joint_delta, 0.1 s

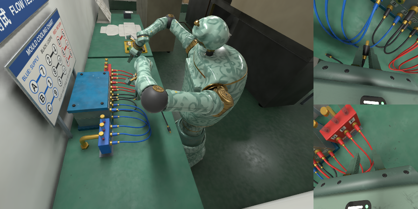R joints 128 60 -117 119 -132 89 -128, 521 -308 207, 45 -14 -88, -29 -96 0, 34. L joints 118 21 -103 111 -115 99 -96, 440 64 186, 14 8 -99, 45 -89 -1, 17. Torso joints 294. Base. Camera 394 666 790, -8 -67 -74, -100 2 9

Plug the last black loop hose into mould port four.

R500501500500500499500500 L493403476404457470468483 B500500500
